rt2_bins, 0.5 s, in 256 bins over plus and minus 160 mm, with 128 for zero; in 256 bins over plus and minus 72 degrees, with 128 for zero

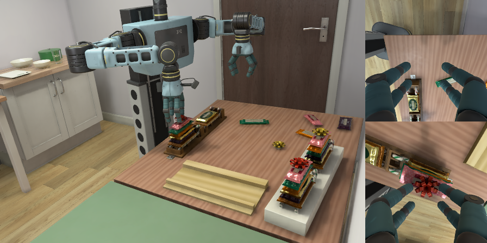R 436 -295 126, 0 1 -100, 61 -80 0, 43, tips 19 -30 131, 19 30 131, -19 29 131, -19 -29 131. L 403 140 170, 0 0 -100, 97 24 0, 53, tips 18 34 131, 19 -35 131, -19 -35 131, -19 34 131. Base. Camera 1193 -928 544, -69 60 -41, 68 72 -8

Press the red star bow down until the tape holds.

0 114 145 143 128 129 129 156 128 128 128 128 128 128 128 128 128 128 128 128 128 128 128 128 128 128 134 128 128 128 128 128 128 128 128 128 128 128 128 128 128 128
